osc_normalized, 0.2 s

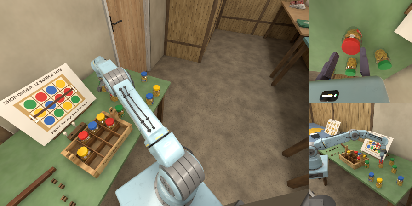R 765 4 107, 0 0 -100, 50 87 0, 56. Base. Camera 4 140 752, 55 -38 -74, -57 -82 0

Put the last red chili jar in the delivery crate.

[0.000, 0.000, -0.082, 0.000, 0.000, 0.000, -0.56, 0.000, 0.000, 0.000]
